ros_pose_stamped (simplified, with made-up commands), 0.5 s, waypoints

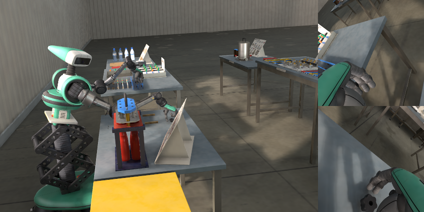R 745 -269 19, 0 -1 -100, 95 -31 0, 53, tips 15 13 124, 24 80 125, 7 81 125, -10 40 66, -21 39 60. L 666 140 246, -2 3 -100, -85 -52 0, 36, tips 15 -21 124, 21 -73 126, 4 -72 125, -13 -72 121, -27 -75 109. Base. Camera -308 -2310 799, 41 87 -28, 90 -44 -5
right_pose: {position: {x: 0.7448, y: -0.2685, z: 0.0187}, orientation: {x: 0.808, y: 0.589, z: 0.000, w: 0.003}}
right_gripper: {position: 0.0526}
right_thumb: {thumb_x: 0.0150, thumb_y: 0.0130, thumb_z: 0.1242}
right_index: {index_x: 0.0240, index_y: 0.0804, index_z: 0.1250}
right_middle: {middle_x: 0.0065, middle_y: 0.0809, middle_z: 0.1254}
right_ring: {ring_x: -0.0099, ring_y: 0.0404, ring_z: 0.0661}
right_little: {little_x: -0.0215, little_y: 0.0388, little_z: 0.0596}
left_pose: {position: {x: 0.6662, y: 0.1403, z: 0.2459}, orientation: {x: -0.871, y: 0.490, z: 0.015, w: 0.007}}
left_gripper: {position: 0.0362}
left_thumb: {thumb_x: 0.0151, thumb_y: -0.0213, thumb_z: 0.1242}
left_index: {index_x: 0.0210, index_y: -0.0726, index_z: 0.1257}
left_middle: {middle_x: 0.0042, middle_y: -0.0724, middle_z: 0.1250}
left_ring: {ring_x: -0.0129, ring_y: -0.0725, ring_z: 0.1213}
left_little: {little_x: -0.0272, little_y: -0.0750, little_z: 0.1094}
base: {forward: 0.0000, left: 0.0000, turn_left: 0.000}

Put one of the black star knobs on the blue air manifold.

right_pose: {position: {x: 0.7439, y: -0.2703, z: 0.0207}, orientation: {x: 0.806, y: 0.591, z: -0.002, w: 0.003}}
right_gripper: {position: 0.0351}
right_thumb: {thumb_x: 0.0150, thumb_y: 0.0215, thumb_z: 0.1243}
right_index: {index_x: 0.0240, index_y: 0.0715, index_z: 0.1250}
right_middle: {middle_x: 0.0065, middle_y: 0.0707, middle_z: 0.1254}
right_ring: {ring_x: -0.0099, ring_y: 0.0404, ring_z: 0.0651}
right_little: {little_x: -0.0213, little_y: 0.0387, little_z: 0.0596}
left_pose: {position: {x: 0.6657, y: 0.1408, z: 0.2451}, orientation: {x: -0.871, y: 0.491, z: 0.015, w: 0.002}}
left_gripper: {position: 0.0363}
left_thumb: {thumb_x: 0.0152, thumb_y: -0.0222, thumb_z: 0.1242}
left_index: {index_x: 0.0210, index_y: -0.0728, index_z: 0.1257}
left_middle: {middle_x: 0.0043, middle_y: -0.0725, middle_z: 0.1250}
left_ring: {ring_x: -0.0129, ring_y: -0.0725, ring_z: 0.1212}
left_little: {little_x: -0.0271, little_y: -0.0751, little_z: 0.1094}
